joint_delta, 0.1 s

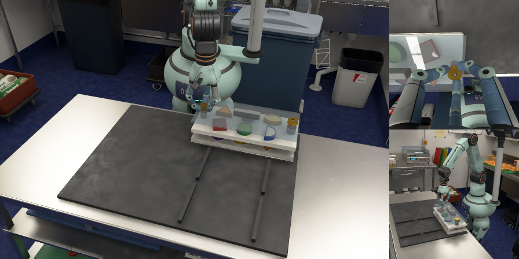R joints -19 15 119 -2 42 141, 386 131 116, -1 0 -100, -51 -86 1, 25, tips 0 -19 147, 21 3 146, -14 15 146. Torso joints 314. Base. Camera 1255 361 711, -76 -23 -61, -29 96 0

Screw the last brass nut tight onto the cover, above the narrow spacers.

R500493497500509501512t500489500i508508500m489503500
